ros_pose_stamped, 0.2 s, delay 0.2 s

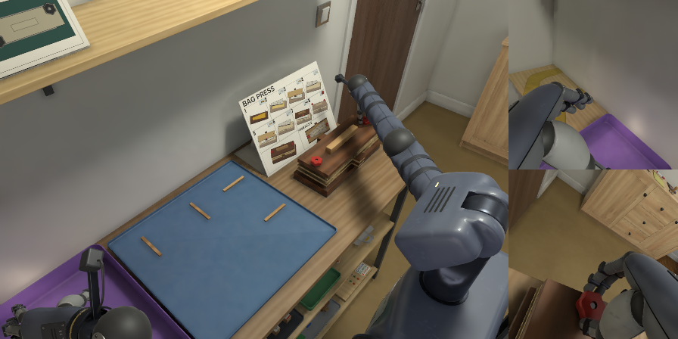R 546 -751 120, 1 0 -100, -22 -97 0, 30, tips 11 24 124, 24 66 125, 6 71 125, -10 43 56, -22 42 51. L 535 446 420, 69 -33 -65, -48 -87 -7, 96, tips 15 12 123, 21 -106 124, 4 -106 125, -13 -107 122, -28 -104 102. Camera 66 487 1029, 47 -56 -68, -77 -64 -1
right_pose: {position: {x: 0.5460, y: -0.7508, z: 0.1204}, orientation: {x: -0.994, y: 0.113, z: -0.005, w: 0.001}}
right_gripper: {position: 0.0299}
right_thumb: {thumb_x: 0.0107, thumb_y: 0.0237, thumb_z: 0.1238}
right_index: {index_x: 0.0241, index_y: 0.0665, index_z: 0.1247}
right_middle: {middle_x: 0.0059, middle_y: 0.0708, middle_z: 0.1254}
right_ring: {ring_x: -0.0105, ring_y: 0.0426, ring_z: 0.0556}
right_little: {little_x: -0.0219, little_y: 0.0418, little_z: 0.0507}
left_pose: {position: {x: 0.5354, y: 0.4465, z: 0.4204}, orientation: {x: 0.875, y: -0.241, z: 0.413, w: 0.074}}
left_gripper: {position: 0.0960}
left_thumb: {thumb_x: 0.0150, thumb_y: 0.0120, thumb_z: 0.1231}
left_index: {index_x: 0.0211, index_y: -0.1056, index_z: 0.1242}
left_middle: {middle_x: 0.0040, middle_y: -0.1062, middle_z: 0.1253}
left_ring: {ring_x: -0.0126, ring_y: -0.1069, ring_z: 0.1215}
left_little: {little_x: -0.0282, little_y: -0.1044, little_z: 0.1022}

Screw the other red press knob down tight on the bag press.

right_pose: {position: {x: 0.5421, y: -0.7495, z: 0.1193}, orientation: {x: -0.992, y: 0.126, z: 0.001, w: 0.000}}
right_gripper: {position: 0.0144}
right_thumb: {thumb_x: 0.0257, thumb_y: 0.0675, thumb_z: 0.1033}
right_index: {index_x: 0.0212, index_y: 0.0480, index_z: 0.1181}
right_middle: {middle_x: 0.0048, middle_y: 0.0460, middle_z: 0.1152}
right_ring: {ring_x: -0.0102, ring_y: 0.0426, ring_z: 0.0556}
right_little: {little_x: -0.0214, little_y: 0.0417, little_z: 0.0507}
left_pose: {position: {x: 0.5347, y: 0.4469, z: 0.4206}, orientation: {x: 0.875, y: -0.240, z: 0.413, w: 0.074}}
